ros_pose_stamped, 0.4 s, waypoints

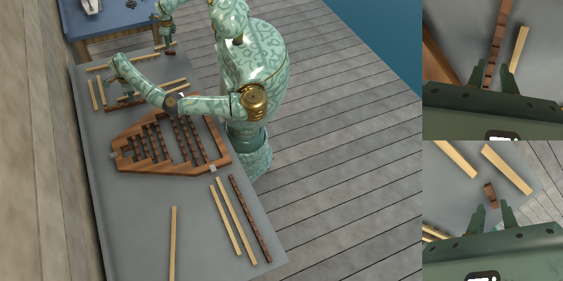R 357 -389 76, 0 0 -100, -40 -92 0, 30. L 578 -63 61, 0 0 -100, 12 -99 0, 30. Base. Camera 387 851 1080, -11 -50 -86, -98 20 1
right_pose: {position: {x: 0.3573, y: -0.3894, z: 0.0756}, orientation: {x: -0.979, y: 0.202, z: -0.002, w: 0.000}}
right_gripper: {position: 0.0304}
left_pose: {position: {x: 0.5782, y: -0.0630, z: 0.0614}, orientation: {x: 0.998, y: 0.060, z: -0.001, w: 0.001}}
left_gripper: {position: 0.0304}
base: {forward: 0.0000, left: 0.0000, turn_left: 0.000}

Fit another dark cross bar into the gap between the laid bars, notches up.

right_pose: {position: {x: 0.3570, y: -0.3897, z: 0.0756}, orientation: {x: -0.979, y: 0.202, z: -0.002, w: 0.000}}
left_pose: {position: {x: 0.5784, y: -0.0638, z: 0.0176}, orientation: {x: 0.998, y: 0.060, z: -0.001, w: 0.001}}
base: {forward: 0.0001, left: 0.0000, turn_left: 0.000}
